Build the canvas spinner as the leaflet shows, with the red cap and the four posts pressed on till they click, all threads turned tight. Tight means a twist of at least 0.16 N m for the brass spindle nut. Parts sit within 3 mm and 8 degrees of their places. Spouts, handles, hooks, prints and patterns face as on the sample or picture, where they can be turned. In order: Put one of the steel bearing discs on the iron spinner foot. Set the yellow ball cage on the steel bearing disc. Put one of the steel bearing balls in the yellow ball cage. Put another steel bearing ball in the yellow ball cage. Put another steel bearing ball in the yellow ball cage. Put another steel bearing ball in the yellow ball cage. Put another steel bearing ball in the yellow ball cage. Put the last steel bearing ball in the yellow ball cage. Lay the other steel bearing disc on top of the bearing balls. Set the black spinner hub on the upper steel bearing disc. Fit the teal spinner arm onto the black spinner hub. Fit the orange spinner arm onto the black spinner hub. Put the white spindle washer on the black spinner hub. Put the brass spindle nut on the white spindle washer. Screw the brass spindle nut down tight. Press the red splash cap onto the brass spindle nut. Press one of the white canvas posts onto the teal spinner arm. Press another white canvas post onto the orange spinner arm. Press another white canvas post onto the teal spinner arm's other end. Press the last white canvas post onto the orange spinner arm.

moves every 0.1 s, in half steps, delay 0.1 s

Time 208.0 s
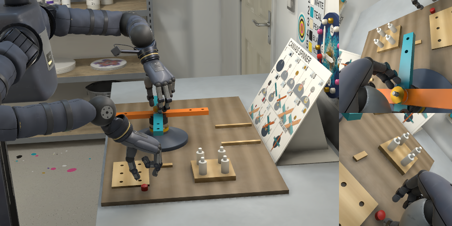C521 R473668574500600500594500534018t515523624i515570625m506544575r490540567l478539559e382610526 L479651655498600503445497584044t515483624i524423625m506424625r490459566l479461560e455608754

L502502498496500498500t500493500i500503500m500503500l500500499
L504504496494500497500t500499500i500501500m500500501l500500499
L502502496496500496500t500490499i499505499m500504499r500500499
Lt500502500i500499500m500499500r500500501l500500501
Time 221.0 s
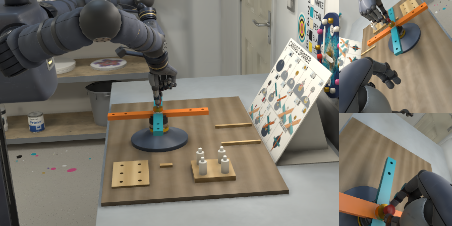C521 R481646654499600499519501598006t516531624i515560626m507543567r490542559l478540554e454566562 L471636736500600501475499597044t515483625i523424625m506424625r490460566l478461560e401597799

hold
hold
hold
Rt500502499i501497499
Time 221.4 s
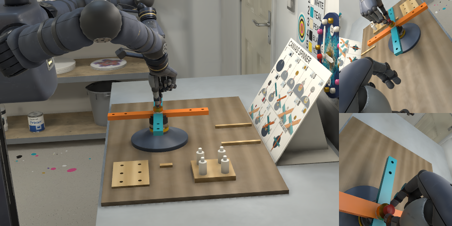C521 R481647654499600499519501598006t516531624i515560626m507543567r490542559l478540554e454566563 L471636736500600501475499597044t515483625i523424625m506424625r490460566l478461560e401597799

Rt500499500i500499500
Rt500499500i500502500
Rt500498500i499503500
Rt500496500i499504500
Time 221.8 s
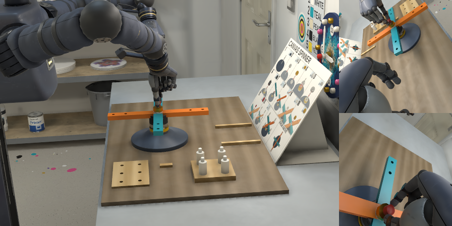C521 R481647654499600499519501598008t516529624i516561626m507544567r490542559l478540554e454566563 L471636736500600501475499597044t515483625i523424625m506424625r490460566l478461560e401597799

Ri499505500m500500501r500500501l500500501
Rt499500500m500500502r500499503l500500502
Rm500501503r500498503
R500496500m499501503r500498503l500500502
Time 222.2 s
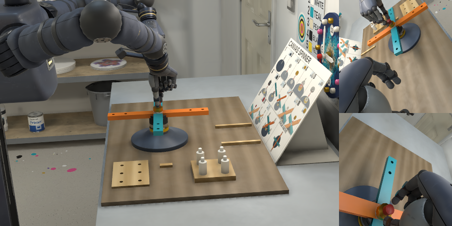C521 R481647654499600499519501598013t515527624i515566626m507544569r490541561l478540555e454566563 L471636736500600501475499597044t515483625i523424625m506424625r490460566l478461560e401597799

R498490500m500500502r500499503
R498484500500500498500i500499499m500500502l500500502
R498484498m500500502r500500502
R500488498m500500502
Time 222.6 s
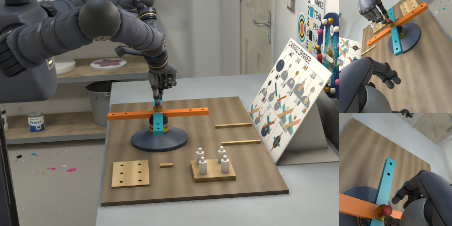C521 R481644654500600499519501598012t515528624i515566625m507544572r490540565l478540557e454565562 L471636736500600501475499597044t515483625i523424625m506424625r490460566l478461560e401597799

Rl501499502
Rm500500502
hold
Rt500505500i500496500
R498500500
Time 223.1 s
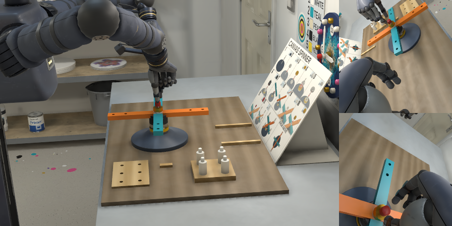C521 R481643654500600499519501598011t515528624i515566625m507544574r490540566l479539560e453564562 L471636736500600501475499597044t515483625i523424625m506424625r490460566l478461560e401597799

Rt500505500i500496500
Rt500504500i501496500
Rt500504500i501496500
Rt500504500i501496500
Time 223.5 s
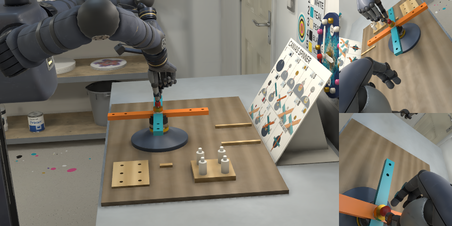C521 R481643654500600499519501598003t515534624i516560625m507544574r490540566l479539560e453564562 L471636736500600501475499597044t515483625i523424625m506424625r490460566l478461560e401597799

Rt500504500i500496500
Rt500504500i500496500
Rt500504500i500496500
Rt500505500i501496500
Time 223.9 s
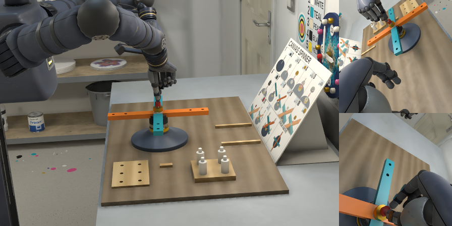C521 R481643654500600499519501598000t515539624i516555625m507544574r490540566l479539560e453564562 L471636736500600501475499597044t515483625i523424625m506424625r490460566l478461560e401597799

R500504500t500503500i501496500
R500514500t501513495i502488495m500500499r500501499l500500499
R500520500t503529486i505472485m500500497r500501498l500500497
R500520500t503527488i505475488r500500497l501500497
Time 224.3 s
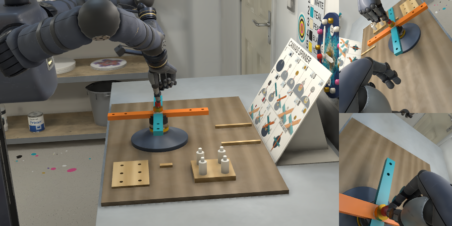C521 R481644654500600499519501598000t515541625i517552625m507544574r490540565l479539559e453565562 L471635735500600501475499597044t515483625i523424625m506424625r490460566l478461560e401597799

R500524500t502521492i503481492m500500497r500500497
R502530500t501516494i502487495m500500497r500500497l500501498
R502532498t501510497i501493498m500500497r500501498
Rt501509497i501495498m500500499r500501500
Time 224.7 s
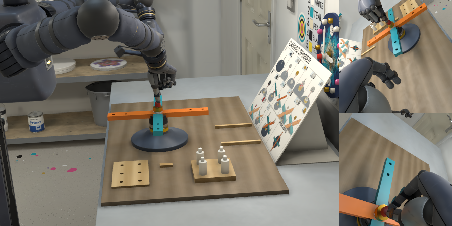C521 R480645655501600500519500598000t515541625i517551625m507544570r490540562l479540556e454565563 L470635735500600501475499597044t515483625i523424625m506424625r490460566l478461560e401597799

Rm500500501l500499501
R502532500r500500501
hold
Rm500500501r500500501
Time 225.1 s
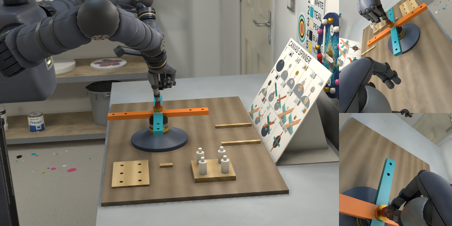C521 R481645655501600499519500598000t515540625i517549625m507544570r490541562l478539556e454565563 L470635735500600501475499597044t515483625i523424625m506424625r490460566l478461560e401597799

R502526498l501500501
R502518498
R502510498
R500504498
R500498498
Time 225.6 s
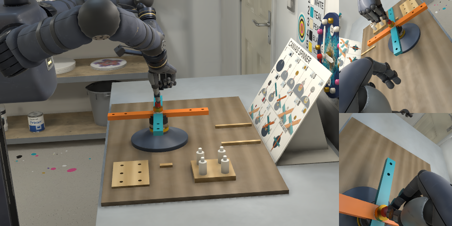C521 R481645655500600499519501598000t515540625i517549625m507544571r490541563l479539557e454565563 L471636736500600501475499597044t515483625i523424625m506424625r490460566l478461560e401598799

R500492498t500503500i499502501
R500486498i499501500m500500502r500499501l500500501
R500480500r500499502l500500502
R500482500t501505499m500500502
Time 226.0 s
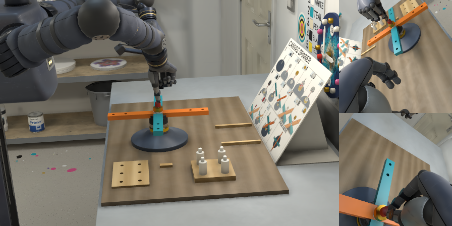C521 R481643654500600499519501598000t514539626i517551625m507544571r490541563l479539557e453564562 L471635736500600501475499597044t515483625i523424625m506424625r490460566l478461560e401598799

Rt501504498r500500502
Rm500500501
hold
hold
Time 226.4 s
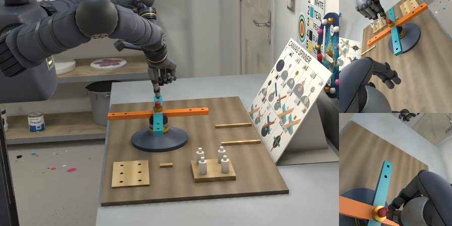C521 R481641654500600499519501598000t515539625i517550625m507544573r490540566l479539559e452563562 L471635736500600501475499597044t515483625i523424625m506424625r490460566l478461560e401597799

hold
Rt501505499
hold
Rt500505499
Rt500504499i500502500
Rm500500501
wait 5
Rl500500501
hold
hold
R500478500
R500452500
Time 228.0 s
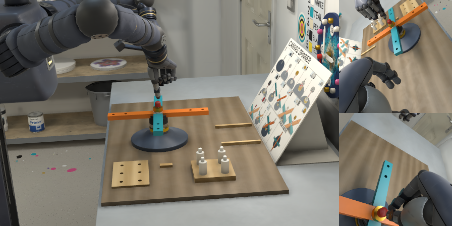C521 R481641654500600499519501598000t514538625i517550625m507544575r490540566l479539560e452563562 L471636736500600501475499597044t515483625i523424625m506424625r490460566l478461560e401597799

R500430500
R500420500
R498430500
R498452500t500503499
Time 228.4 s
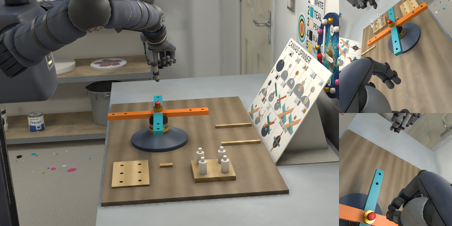C521 R481625655500600499519501598000t514538625i517550625m507544575r490540566l479539560e449559560 L471636736500600501475499597044t515483625i523424625m506424625r490460566l478461560e401597799

R500476500
Ri500502501
hold
Rt501504499i500501500
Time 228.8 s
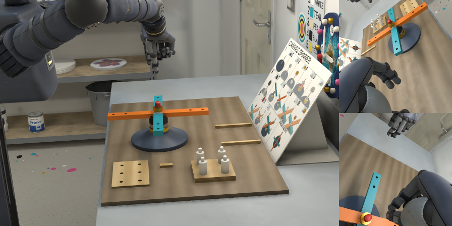C521 R481621654500600499519501598000t514539625i517551625m507544575r490540566l479539560e447557559 L471636736500600501475499597044t515483625i523424625m506424625r490460566l478461560e401597799

R500500500t501507498i501496499m500500498r500500499l500500498
Rt501511496i501493497m500500497r500500497l501500497
Rt501504499i500500499m500500497
Rt501506498i500497498m500500497r500500497l500500498
Ri501496499m500500497r499501498l500501498
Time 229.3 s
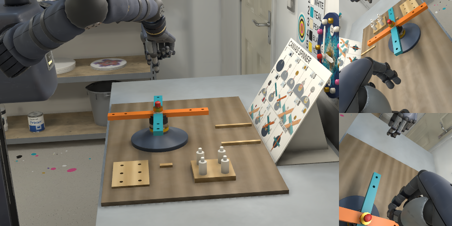C521 R481621654500600499519501598000t514541624i517552625m507544571r491540563l479539557e447557559 L471636736500600501475499597044t515483625i523424625m506424625r490460566l478461560e401597799

R502500498
R505498491500502498500r500501499
R510496483498504496500m500500499
R515494474498506496500r500500499
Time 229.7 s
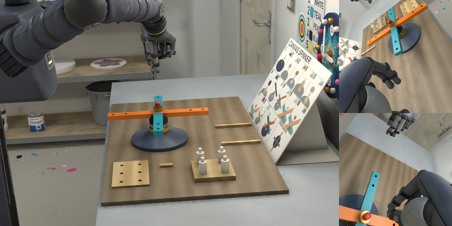C521 R482620653501600499520501598000t514541624i518552626m507544569r490541561l479540555e447557559 L471636736500600501475499597044t515483625i523424625m506424625r490460566l478461560e401597799

R521494466496508496500t501504498e483492488
R524492457495510494500i500496498e476486486
R527488449495512494500e470484481
R530484441493514493500i500497499e468484479
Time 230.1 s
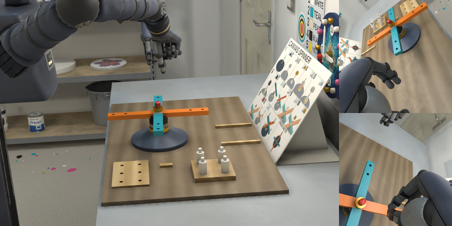C521 R486619645504600496526503597000t514541624i518552625m507544568r490541561l479540555e443555556 L471636736500600501475499597044t515483625i523424625m506424625r490460566l478461560e401598799

R533482430493516493500e463484478
R534480422495518492500e457484474
R531478414495518492500e453486473
R528474407495520492500e449490469
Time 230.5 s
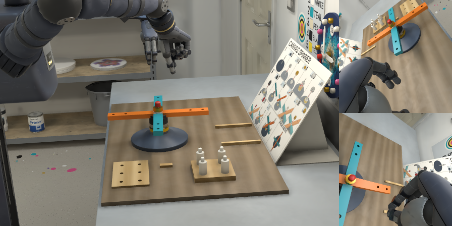C521 R494615629508599491538505592000t514541624i517552626m507544568r490541561l479540555e435552550 L471636736500600500475499597044t515483625i523424625m506424625r490460566l478461560e401598799

R526474401495522492500e444492468
R521474395497522492500e442498468
R515476392499522494500e438502468
R509478389500524496500t501504499e438508466
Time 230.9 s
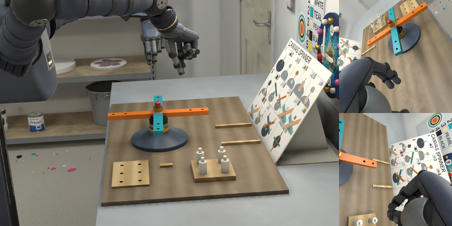C521 R499609607512599488553504585000t514541624i517552626m507544568r490541561l479540555e423551543 L471636736500600500475499597044t515483625i523424625m506424625r490460566l478461560e401598799

R503482389502524496500e438516466
R497488392504522496500e438522466
R491496394506520497500i501497499e442530468
R488504401510518499500e447536469
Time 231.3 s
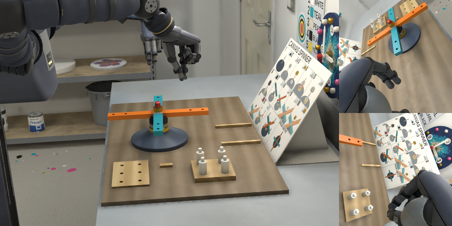C521 R499606583513598489567500575000t514541624i517552626m507544568r490541561l479540555e409555535 L471636736500600500475499597044t515483625i523424625m506424625r490460566l478461560e401598799

R485514411512516499500t500503499e451544471
R484520421512516501500e457550474
R485528435514512503500e465554477
R486536447514508503500e476556480
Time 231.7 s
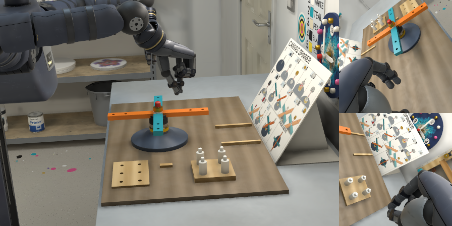C521 R496610565513599497575492565000t514541624i518552626m507544568r490541561l479540555e398565529 L471636735500600501475499597044t515483625i523424625m506424625r490460566l478461560e401598799

R490544463516504502500e482560482
R494548479516500502500e490564485
R497550492517496504500e503562490
R503550508515492505500e513564493
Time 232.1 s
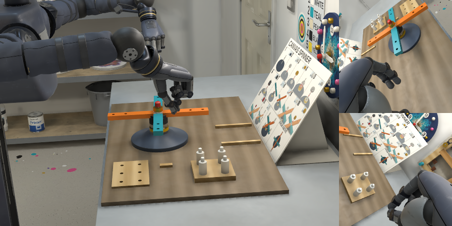C521 R494619558511599510576485563000t514541624i518552626m507544568r490541561l479540555e394579525 L471636735500600501475499597044t515483625i523424625m506424625r490460566l478461560e401597799

R508548521514490503500e521560494
R513544533512486503500e530556501
R516538543510484503500e538552502
R519536550508482503500e545544505
